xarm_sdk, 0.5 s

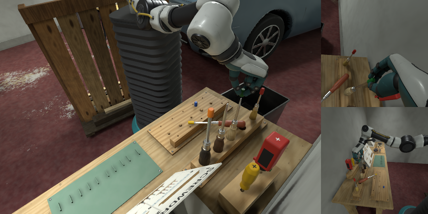R 616 -464 258, 5 3 -100, 84 54 6, 3, tips 15 35 124, 23 54 125, 6 52 126, -10 43 56, -22 41 51. Base. Camera 654 -923 598, -43 60 -68, 85 51 -9
arm.set_servo_cartesian([616.3, -464.2, 257.8, 176.3, 0.0, 122.8])
arm.set_gripper_position(28)
arm.move_thumb(15.2, 34.9, 124.4)
arm.move_index(23.4, 54.5, 125.3)
arm.move_middle(6.0, 51.8, 125.6)
arm.move_ring(-10.2, 42.7, 55.9)
arm.move_little(-21.8, 41.4, 50.8)
base.move(0.0, 0.0, 0.0)

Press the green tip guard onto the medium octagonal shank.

arm.set_servo_cartesian([616.5, -463.8, 245.6, 176.4, 0.0, 122.8])
arm.set_gripper_position(0)
arm.move_thumb(16.3, 47.5, 120.6)
arm.move_index(21.9, 47.8, 123.6)
arm.move_middle(5.6, 45.6, 122.6)
arm.move_ring(-10.6, 42.3, 55.6)
arm.move_little(-21.4, 41.5, 50.7)
base.move(0.0, 0.1, 0.0)
